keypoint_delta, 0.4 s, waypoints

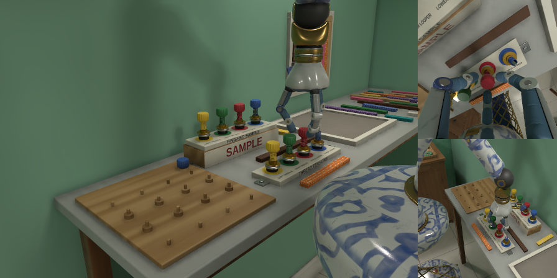R 209 236 759, 0 100 0, 94 0 -35, 38, tips 0 -27 146, 23 13 146, -24 14 147. Base. Camera 314, -1 32 95, 100 4 0

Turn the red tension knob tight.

R498500500511501454496501547t500500500i499500500m500500500 B500500500
